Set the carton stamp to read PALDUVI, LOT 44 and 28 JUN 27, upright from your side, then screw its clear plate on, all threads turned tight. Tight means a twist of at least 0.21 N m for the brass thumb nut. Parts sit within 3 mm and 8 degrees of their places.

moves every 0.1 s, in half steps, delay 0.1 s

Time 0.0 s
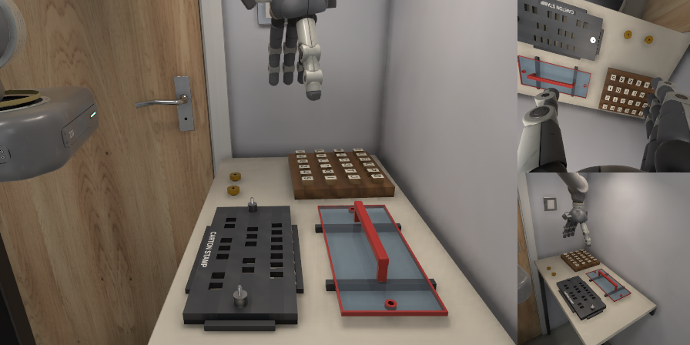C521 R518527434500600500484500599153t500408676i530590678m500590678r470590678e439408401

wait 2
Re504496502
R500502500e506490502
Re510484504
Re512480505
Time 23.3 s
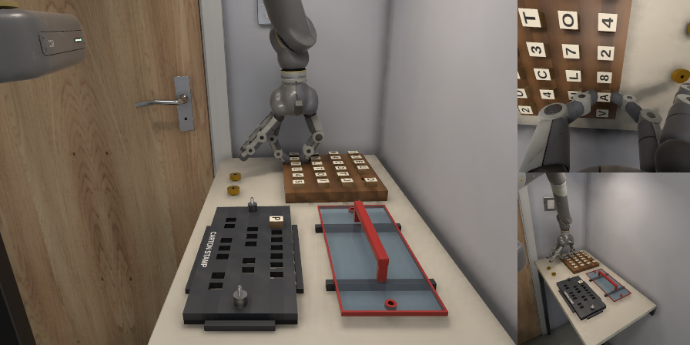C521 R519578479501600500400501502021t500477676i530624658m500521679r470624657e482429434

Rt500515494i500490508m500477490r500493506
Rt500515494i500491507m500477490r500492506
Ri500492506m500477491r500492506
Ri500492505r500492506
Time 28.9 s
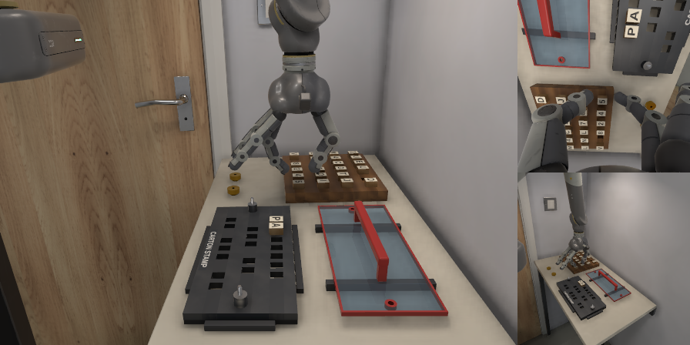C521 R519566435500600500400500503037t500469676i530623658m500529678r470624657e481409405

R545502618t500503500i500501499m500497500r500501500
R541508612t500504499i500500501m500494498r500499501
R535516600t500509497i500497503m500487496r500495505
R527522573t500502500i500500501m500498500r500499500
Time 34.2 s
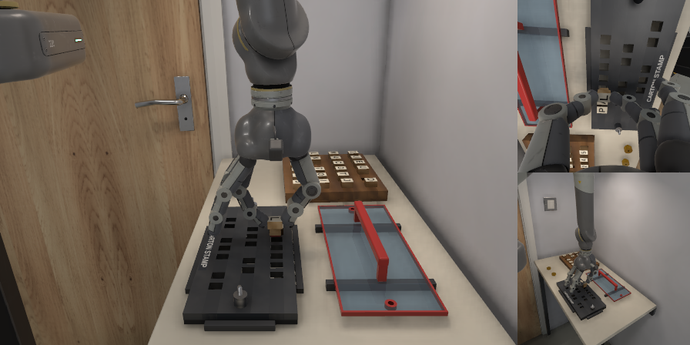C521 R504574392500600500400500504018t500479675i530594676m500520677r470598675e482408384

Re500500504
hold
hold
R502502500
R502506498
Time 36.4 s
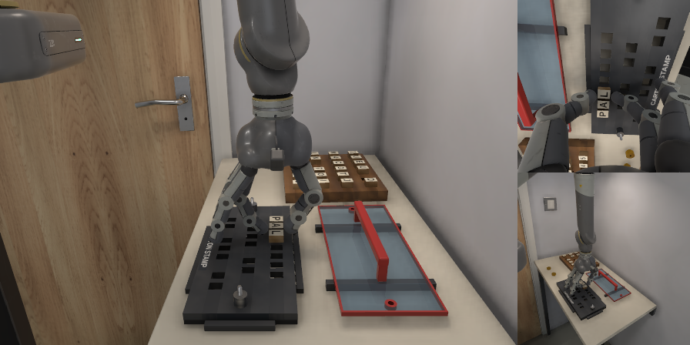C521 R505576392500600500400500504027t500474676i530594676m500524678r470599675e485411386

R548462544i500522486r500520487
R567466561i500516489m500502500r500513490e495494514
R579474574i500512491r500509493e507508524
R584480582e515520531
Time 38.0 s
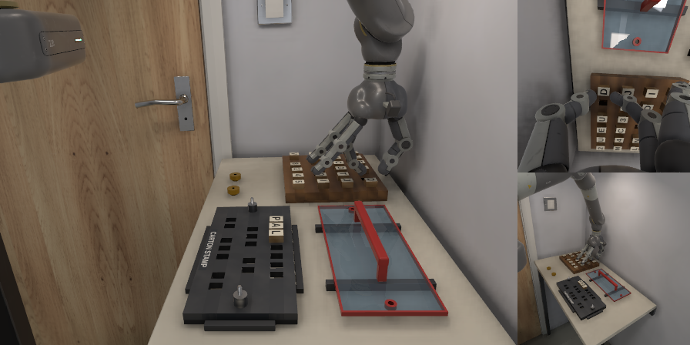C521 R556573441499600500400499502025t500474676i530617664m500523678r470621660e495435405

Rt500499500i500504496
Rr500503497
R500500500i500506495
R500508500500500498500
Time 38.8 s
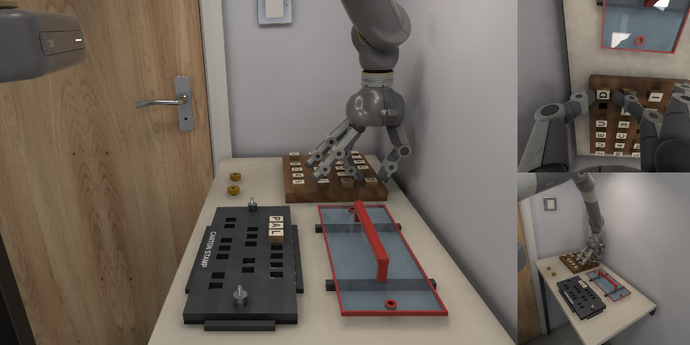C521 R556576441500600500400500502029t500473676i530619662m500525678r470625657e496437406

R498510500t500504500i500505496m500496500
R498504500t500505500m500495500
Rt500505500m500495500
Rt500500499m500495500
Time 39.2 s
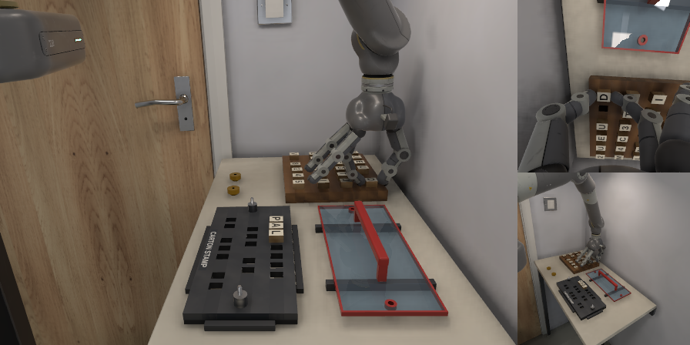C521 R556578441501600500400501502024t500475676i530623658m500522678r470625657e497438406

Rt500505498i500501499m500492497r500498502
Rt500506498i500498502m500491497r500493506
Rt500509498i500496503m500490496
Ri500495504m500489496r500492506
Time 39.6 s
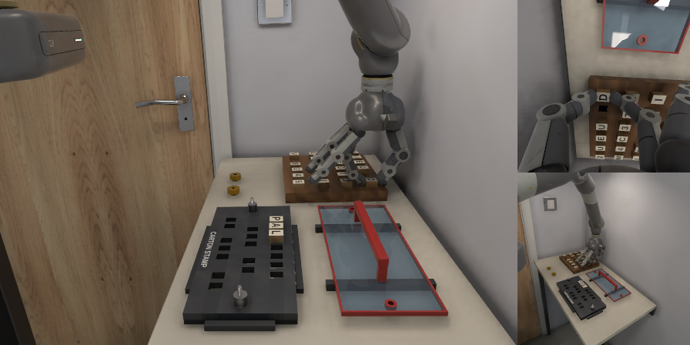C521 R556578441501600500400501502020t500476676i530621660m500520678r470621660e497438406

Rt500509497i500496503m500488495r500492506
R500494500t500509497i500499501m500486495r500492506
R498484500t500510497i500500499m500485495r500492505
R498472500t500511496i500500499m500484494r500493504
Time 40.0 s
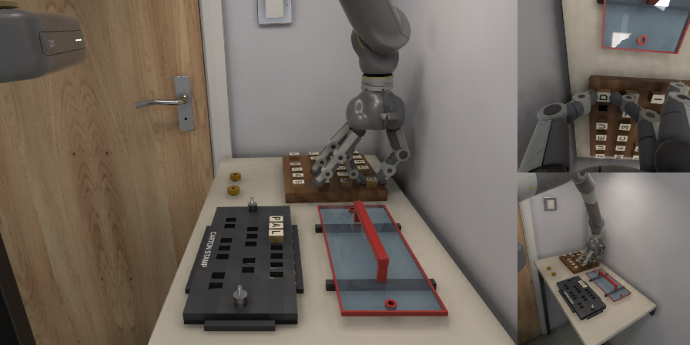C521 R556577441501600500400501502019t500477676i530613666m500519678r470612667e496438406

R498464498i500499501m500483494r500494504
R489460485t500512496i500492505m500482493r500494503
R473460471i500492505m500480492r500494503
R454464450t500513495i500497502r500494503
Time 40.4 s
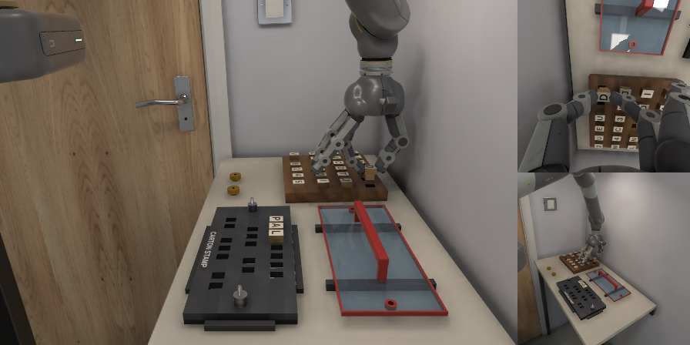C521 R554569439501600500400501502019t500478676i530610669m500520678r470604672e494431404

R433472431t500514495m500478491r500496502
R422482416500502502500t500515494i500507496m500477490r500496502
R416490410i500504497r500496502
R412496406
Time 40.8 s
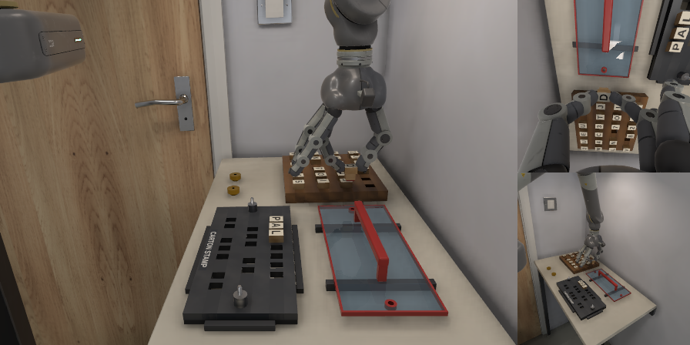C521 R539564423501600500400501503018t500478675i530607671m500519678r470598674e488417396

R412498406i500499500r500497502
R414502408t500514495i500496502
R414508408498502502500i500494503
R420516414i500493504
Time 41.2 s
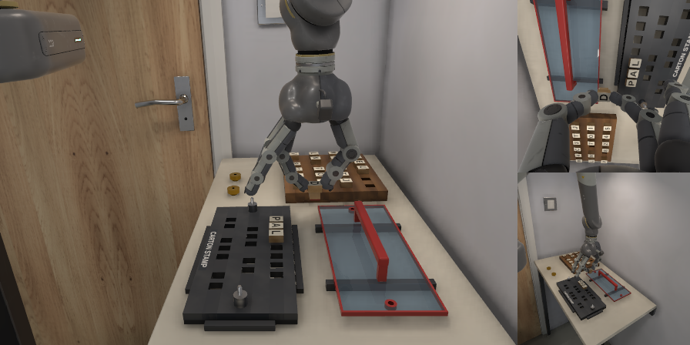C521 R519564402501600500400501503018t500478675i530606671m500519678r470595676e481407385

R429522425
R449526444i500494503
R466530462
R485532483
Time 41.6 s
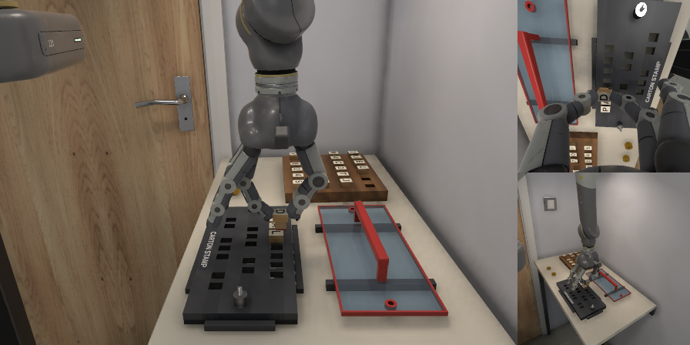C521 R505570386500600500400500504018t500478675i530598675m500519678r470595676e480406379

R496528496i500498501
R500516500
hold
hold
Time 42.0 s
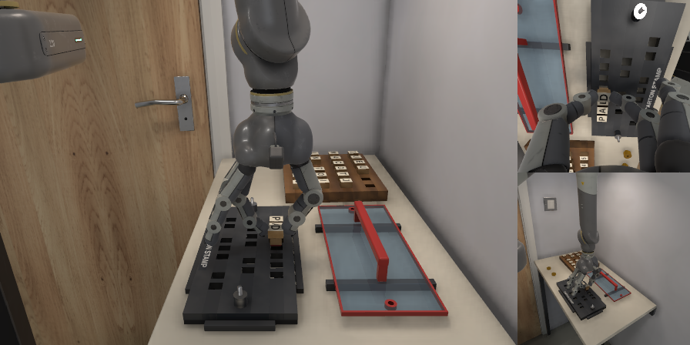C521 R504574386500600500400500504018t500478675i530596676m500519678r470595676e482409380

R500502500
R502506502
R502508502
R502510500
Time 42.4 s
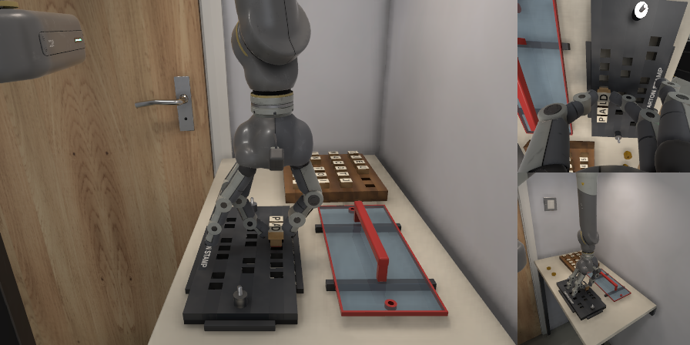C521 R505575386500600499400500504018t500478675i530596676m500519678r470595676e483410380

R500510498
R500508500
hold
hold
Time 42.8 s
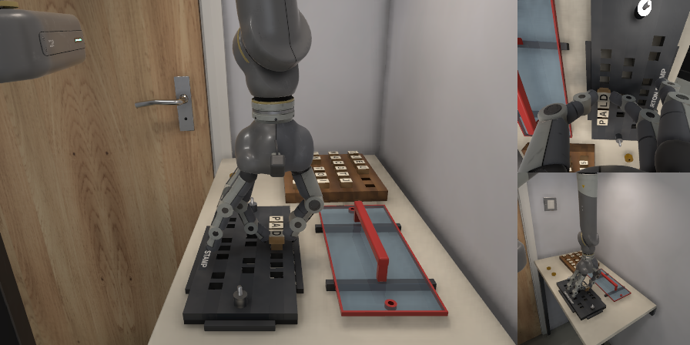C521 R505577386500600499400500504018t500478675i530596676m500519678r470595676e484411381

hold
R498506498
R498512500t500511496i500499500m500482493
R500512500t500504499m500494498
R502508500t500499500i500501500m500501500
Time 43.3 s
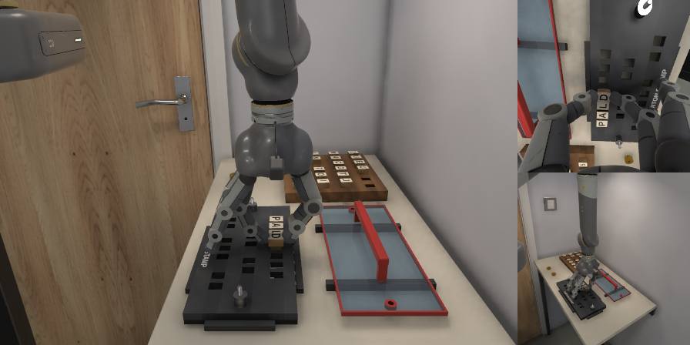C521 R504579386500600499400500504019t500478675i530595676m500520678r470595676e486413382

R500504500t500498500i500501500m500502500
Rt500497500m500503500
R500490500t500497500
R502478502t500496500m500503500
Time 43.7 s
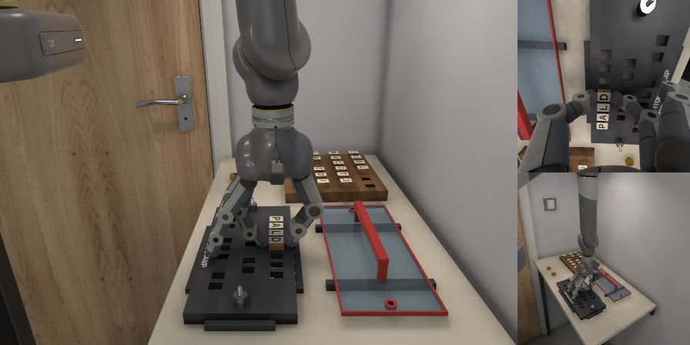C521 R505579386500600499400500504024t500476676i530596676m500522678r470595676e486413382

R509468514t500494500i500514492m500506500r500514492
R523462531i500521487r500520488
R539462556i500520487r500520487
R554466579i500514489r500515489
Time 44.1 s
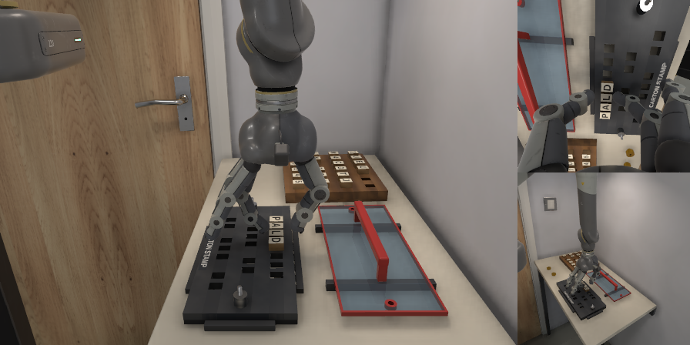C521 R508572391500600499400500504035t500470676i530611668m500528678r470609668e482408382

R568472595i500510492r500511492
R573480601
R573490603r500505496
R573498605502498500500t500503500i500502498m500496500
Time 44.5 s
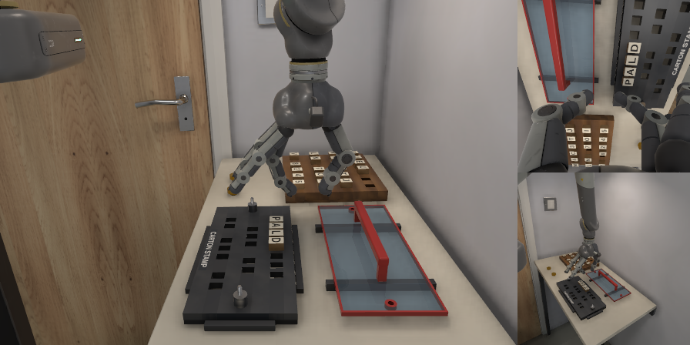C521 R523566412500600499400500504037t500469676i530623658m500529678r470623659e484411391

R575500606t500503499i500499500m500494498r500501500
R573500603t500503500i500501499m500497500r500501499
R573500603t500504499i500500501m500494498r500499501
R571502603t500509498i500496503m500487496r500495504
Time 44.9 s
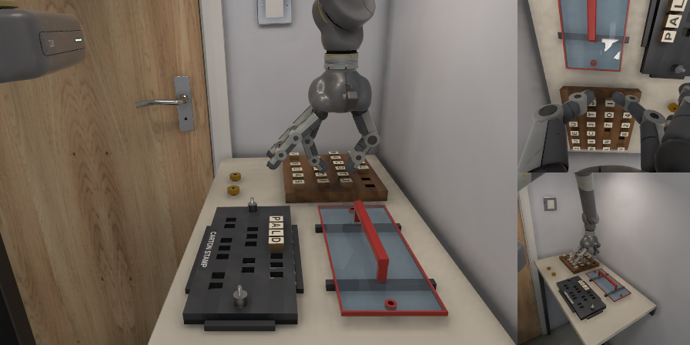C521 R540566436499600500400499503030t500472675i530624657m500525677r470624658e490422401

R568510595t500502500i500499501m500497500r500502498
R560516585500498498500t500499501i500501499m500504502r500505496
R545520562i500503497m500508503r500505496
R530524539t500497501i500505496r500505496
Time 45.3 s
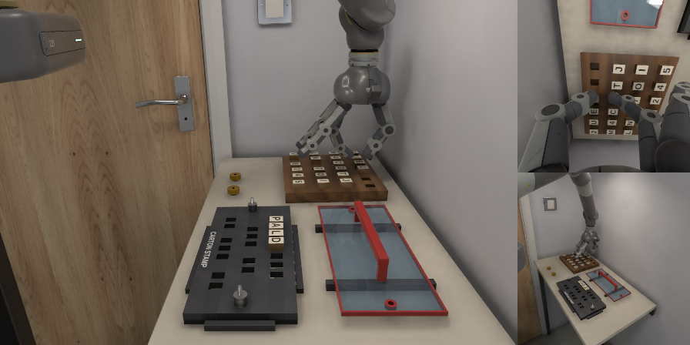C521 R554569456499600499400499502023t500475675i530621661m500521677r470622660e495437412

R515520517i500505496
R504514504i500505496
R500508498
hold
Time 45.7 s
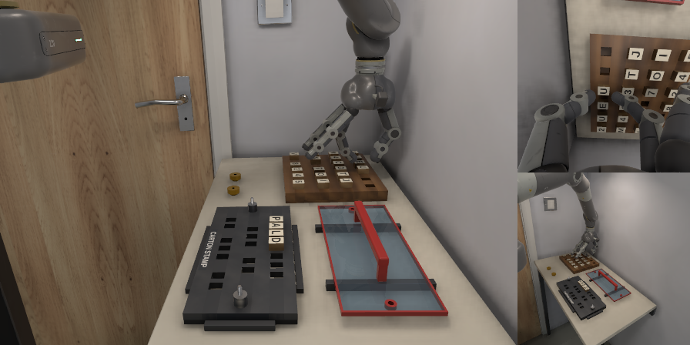C521 R557572460499600499400499502028t500473676i530624658m500524678r470624657e495441414

hold
hold
R500508500i500502498
R500518500500500498500
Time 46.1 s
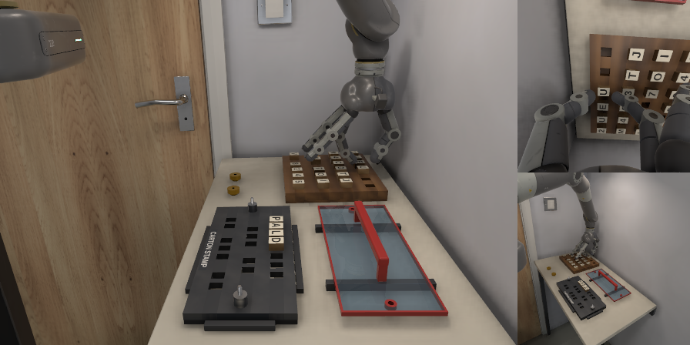C521 R557573459500600500400500502028t500473676i530623659m500524678r470625657e495441414

R500522500
R500518500
R500514498
R500510498t500504500i500502498m500496500
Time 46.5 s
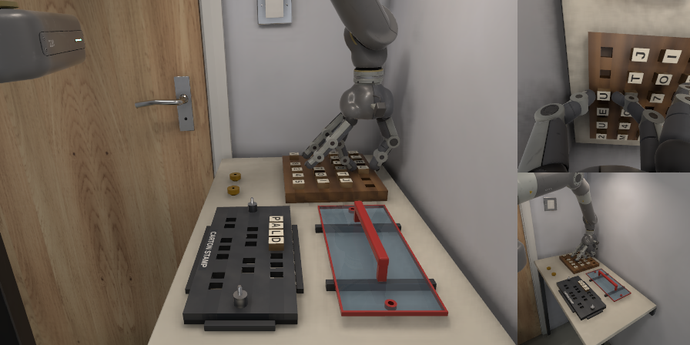C521 R557578459501600500400501502028t500473676i530623659m500524678r470625657e496444415

Rt500505500m500495500
hold
Rt500501500m500499500
Rt500505498i500501499m500492497r500497502
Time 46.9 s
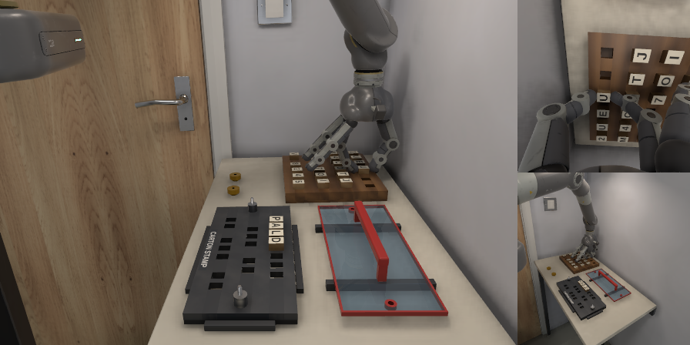C521 R557578459501600500400501502022t500476676i530622660m500521678r470625657e496444415

Rt500505498i500499501m500491497r500495504
Rt500507498i500497502m500489497r500493506
Rt500507498i500497503m500489497r500493506
Rt500508497i500496503m500488496r500492506
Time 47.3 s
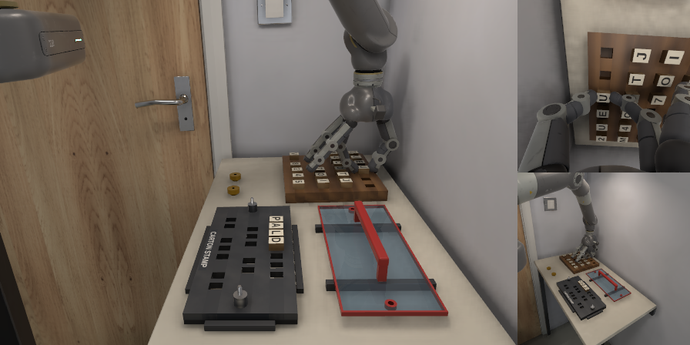C521 R557578459501600500400501502020t500477676i530619662m500520678r470618662e496444415

R500494500t500509497i500494505m500487495r500493505
R500484500t500510497m500486495r500494504
R500472500t500510497i500495503m500484494r500493505e492478506
R498464498t500511497i500498501m500483494r500493504e490470502
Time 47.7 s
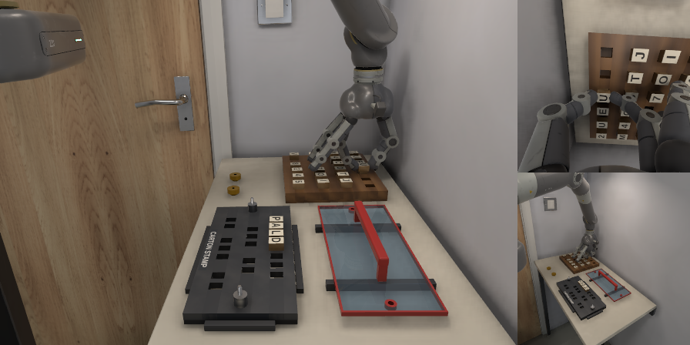C521 R557576459501600500400501502019t500477675i530614666m500519678r470611667e496443415

R491458488t500511496i500499500m500482493r500494504
R479460471t500512496i500494503m500481493r500495503
R464466446t500513495i500492505m500480492r500495503
R451472428t500514495i500492505m500479491
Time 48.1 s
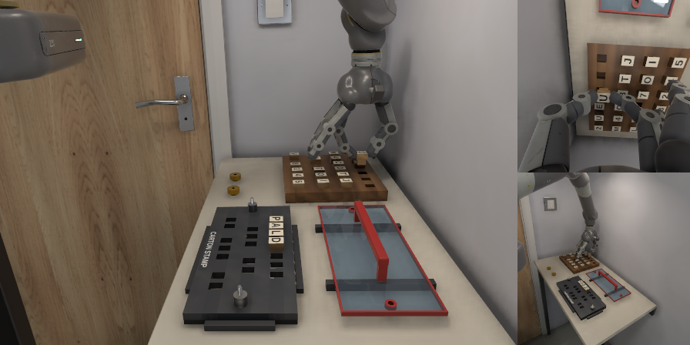C521 R554567455501600500400501502019t500478676i530609669m500519678r470604672e493434413

R444482413i500492505m500478491r500496502
R438490405
R436496403500502502500i500495502m500477490r500496502
R436498403
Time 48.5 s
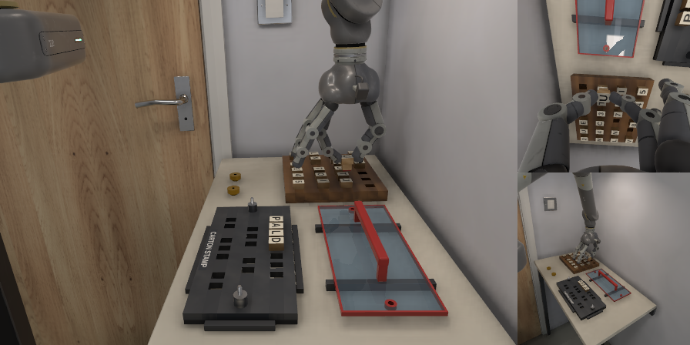C521 R541564435501600500400501502018t500478675i530600674m500519678r470600674e489419401

R436500403i500497501r500496501
R436500403i500497501r500497501
R436500401
R436500401
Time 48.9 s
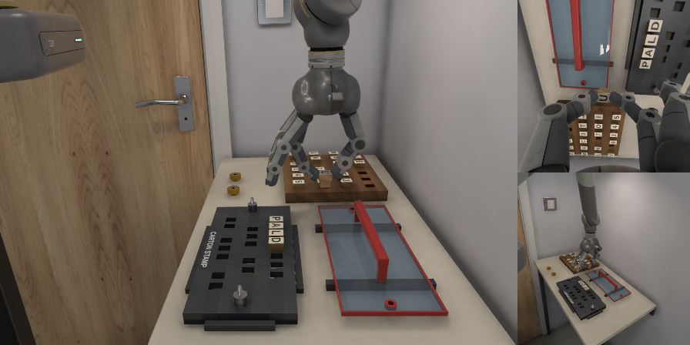C521 R526564413501600500400501503018t500478675i530596675m500519678r470595676e484410390

R436504403
R436508405500502502500
R440514411
R448520420
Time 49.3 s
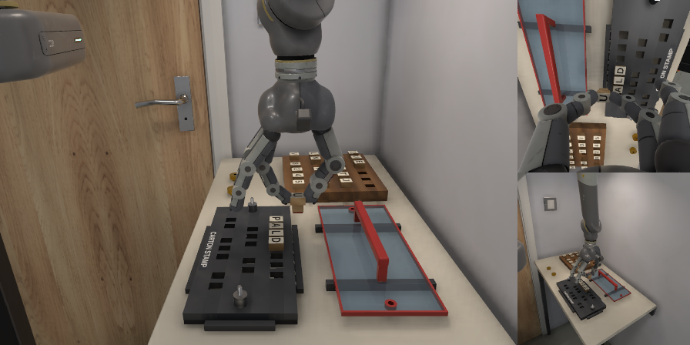C521 R512565392501600500400501504018t500478675i530595676m500519678r470595676e479404378

R461528440498500502500
R476532461
R489530483
R496526496
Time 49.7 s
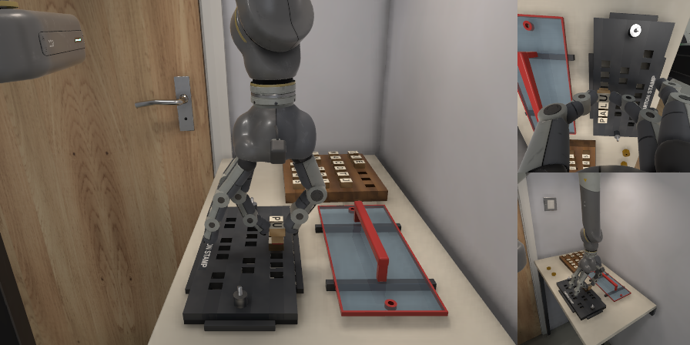C521 R504571380500600500400500504018t500478675i530595676m500519678r470595676e479406373

R500514500
R502504500500500500500
hold
R500500500
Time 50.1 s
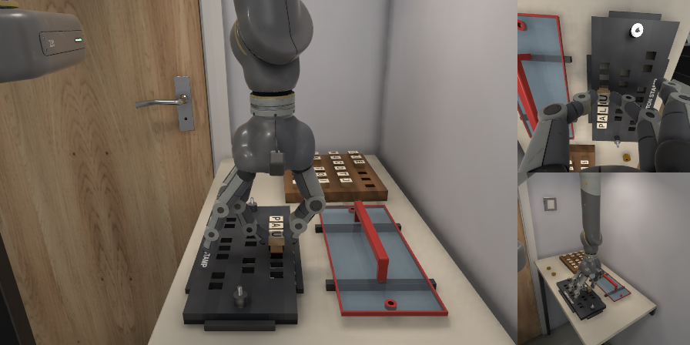C521 R504574380500600500400500504018t500478675i530595676m500519678r470595676e482409373

hold
R500502498
R500506496
R500508496
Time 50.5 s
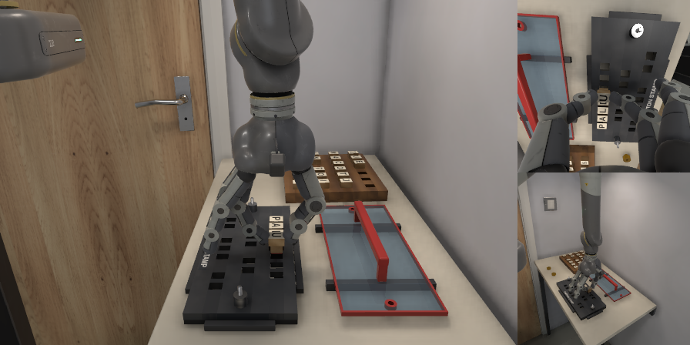C521 R504575379500600500400500504018t500478675i530595676m500519678r470595676e482409373

R500508500
R500508500
R500508500
R500506500
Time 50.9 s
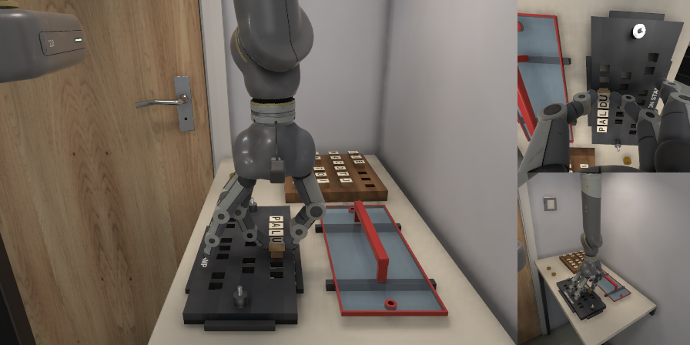C521 R504576379500600500400500504018t500478675i530595676m500519678r470595676e483411374

hold
hold
hold
R500506500
R500512500t500511496m500483493r500499500
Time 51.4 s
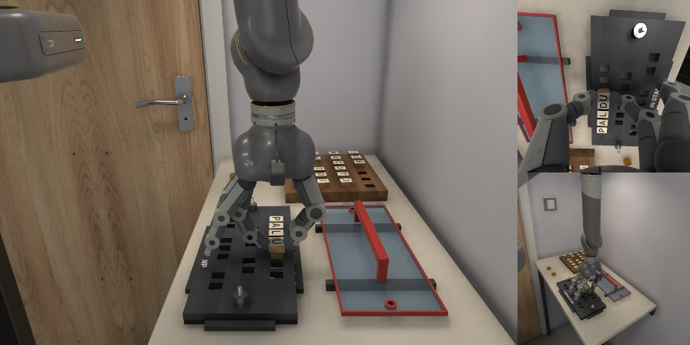C521 R504577379500600500400500504018t500478675i530595676m500519678r470595676e484411374

R500512500t500504499m500494498r500499500
R500508500t500499500m500501500r500501500
Rt500498500m500502500r500501500
Rt500496500m500503500
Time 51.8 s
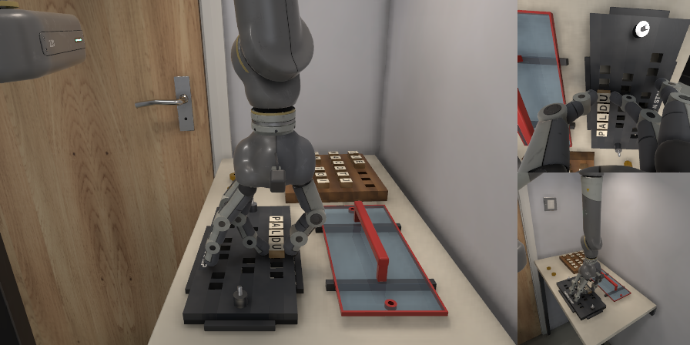C521 R504579379500600500400500504020t500477676i530595676m500520678r470595676e485413375

R500490500
R500478502t500496500m500503500
R501468516t500495500i500514493m500506500r500514492
R504462534i500517491r500519489e479470517
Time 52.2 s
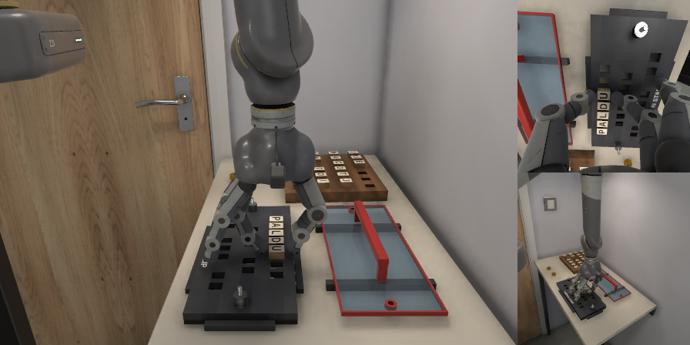C521 R504577380500600500400500504027t500473676i530595676m500523678r470596676e484411374

R509462562t500497500i500521488r500523486e482472537
R512466589502500500500i500516489r500517488e486478549
R515474607i500512491r500510492e491486558
R517482613r500504496e497494562
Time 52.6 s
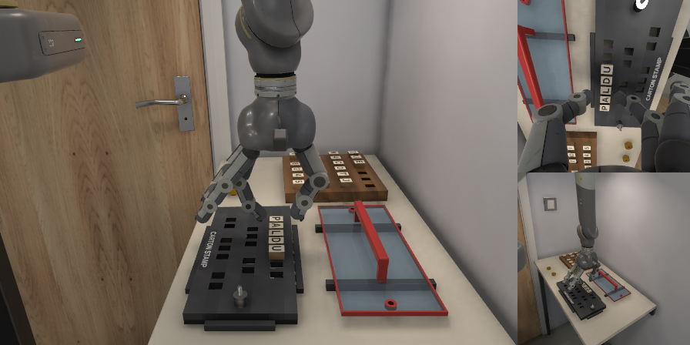C521 R506569393500600500400500504036t500469676i530618663m500528678r470620662e480405382

R517490617i500505496r500505496e501504566
R517496617502498500500t500503500i500503497m500496500e503512566
R517500617t500504499i500501499m500494499r500504497
R517500615t500503500i500501498m500497500r500502498
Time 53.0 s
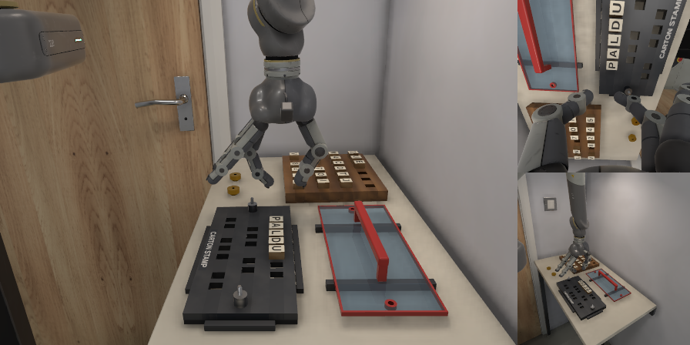C521 R510566419500600501400500503036t500470676i530623658m500528678r470623659e480406396

R515500615502500500500t500505499i500502498m500494498r500499500
R517500617t500510498i500498501m500487496r500496503
R517500617t500500501i500503497m500501500r500503497
R517500615502498498500t500498501i500503497m500505502r500505496
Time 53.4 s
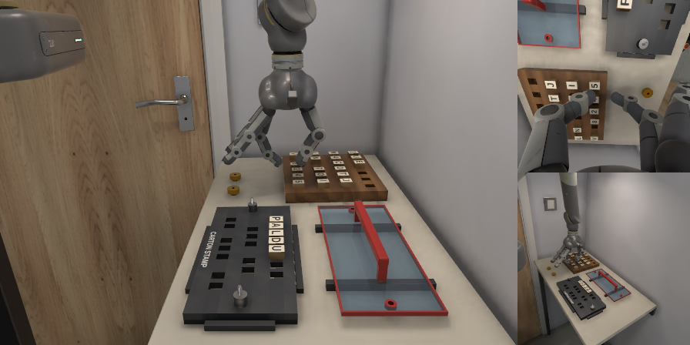C521 R514566445500600502400500503022t500475675i530620661m500520676r470620661e480410410

R517500615504498498500i500507494r500509492e499530558
R517502613r500505496e499534558
R515508607i500504497e499542556
R512514595502500500500i500503497e502546550
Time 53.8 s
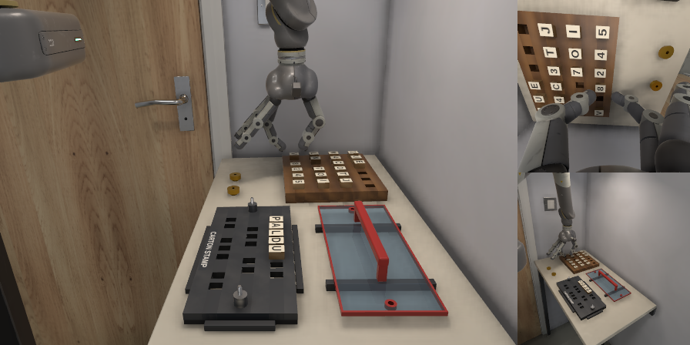C521 R518566471500600503400500502028t500474676i530621660m500525678r470625657e481418423

R509520570
R506522544
R503520520r500502498
R502516504
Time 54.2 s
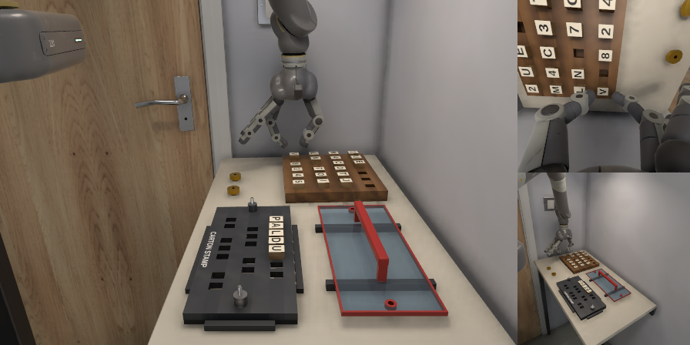C521 R520571487500600503400499502028t500473676i530624657m500525678r470623659e481427433

R502508498
hold
hold
hold
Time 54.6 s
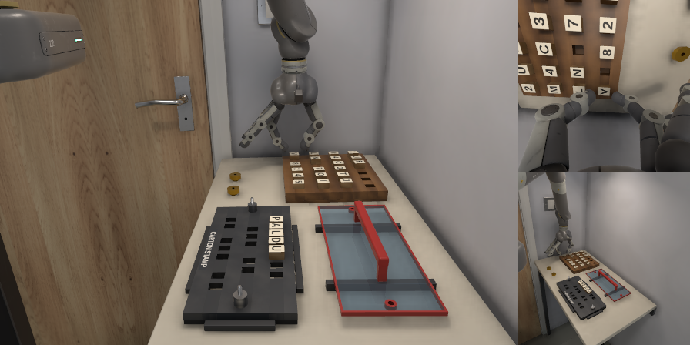C521 R520573488500600504400500502028t500473676i530624657m500525678r470623659e482429433

R500510500
R500518500
R500520500500500498500
R500518500
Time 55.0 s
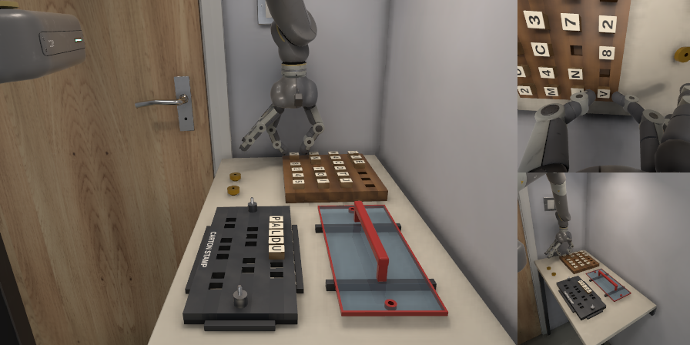C521 R520576488500600504400500503028t500473676i530624657m500525678r470623659e482431434

R498514500
R500508500t500504500m500496500r500502498
R500504500t500505500m500495500
Rt500505500m500495500
